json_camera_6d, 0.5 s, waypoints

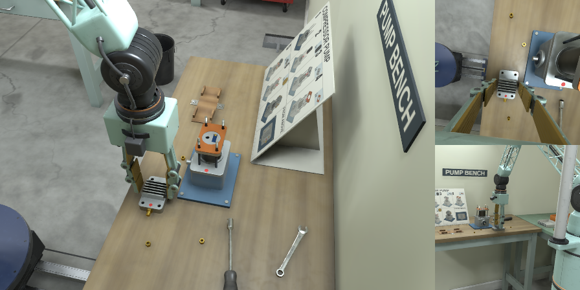R -147 93 829, -3 68 73, 98 16 -11, 68. Base. Camera 725, 2 -68 -74
{"arm": {"position": [-0.147, 0.093, 0.829], "rotation": [0.193, -0.716, 0.670, 0.981, 0.159, -0.112], "gripper": 0.068}, "base": [0.000, 0.000, 0.000]}

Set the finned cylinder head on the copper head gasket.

{"arm": {"position": [-0.149, 0.107, 0.845], "rotation": [0.202, -0.714, 0.670, 0.979, 0.159, -0.125], "gripper": 0.068}, "base": [0.000, 0.000, 0.000]}
